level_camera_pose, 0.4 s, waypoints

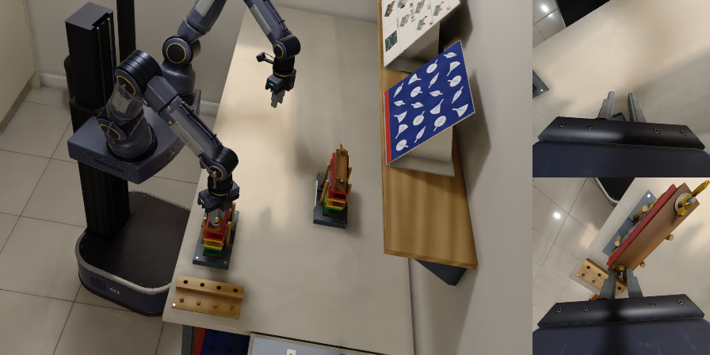R 26 1337 1091, 0 100 0, 79 0 61, 18. L 204 1293 1591, 0 100 0, 60 0 80, 24. Base. Camera 1535, 9 72 68, 99 -13 0
R506834523500600500579500561018 L551823648500600500560500580024 B500500500

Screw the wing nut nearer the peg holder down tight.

R506832523500600500534500594023
